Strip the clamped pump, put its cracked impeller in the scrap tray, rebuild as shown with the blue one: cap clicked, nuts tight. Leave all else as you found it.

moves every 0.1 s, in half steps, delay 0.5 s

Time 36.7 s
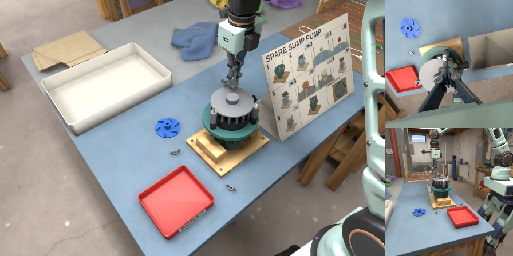C550 R530620403500600500577500564000e552513326

R457500486
R461500470
R466500463
R491500460
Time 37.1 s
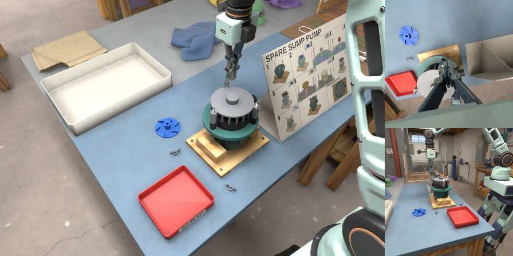C550 R525620411500600500577500564000e549518332

R515500459
R530500461
R531496469
R521480483
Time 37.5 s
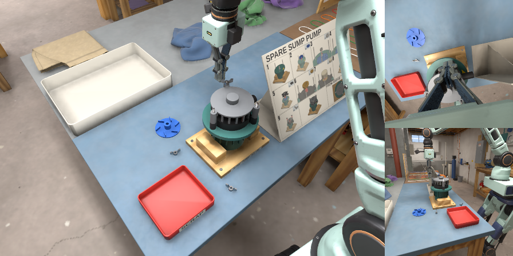C550 R518620407500600500577500564000e547517331

R509464500
R504472530
R505492551499500498534
R503504538
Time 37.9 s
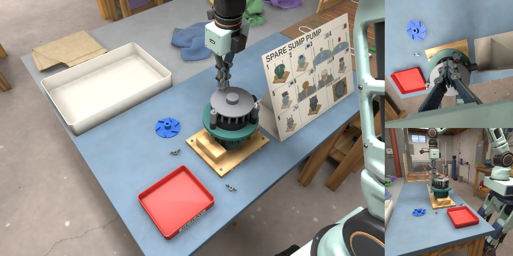C550 R522620398500600501577500564000e550511323

R502502513
hold
hold
hold
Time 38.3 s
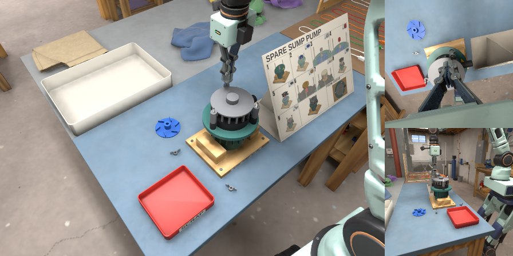C550 R523615401500600501577500564000e551511322

hold
hold
R500512500500506500500
R499524498500512500500
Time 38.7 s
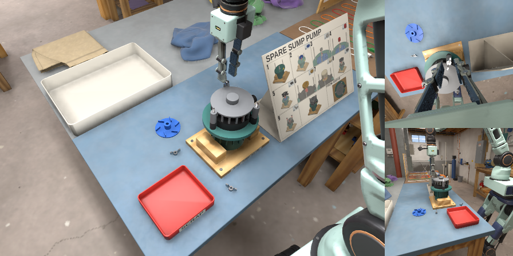C550 R524615405500600500577500564034e550513326

R501528497498516501500
R502522499500516500500e488504504
Re490502498
hold
R500500500
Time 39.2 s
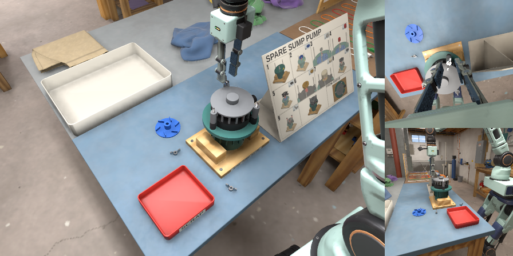C550 R524617405500600500579499561034e549514327

R500500500500500500475
hold
hold
hold
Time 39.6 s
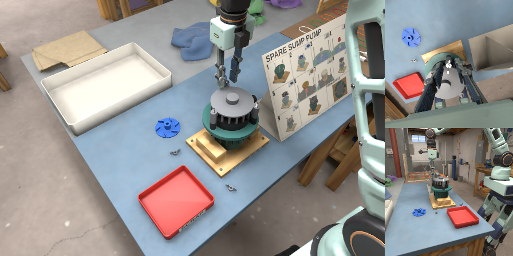C550 R524621404501600500584499554034e548515327

hold
hold
R500500500501500502496
R500496500
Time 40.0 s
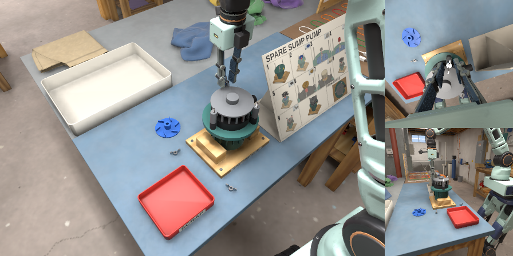C550 R524620404501600500584499554016e548515327

R500494500
hold
R500498500
hold
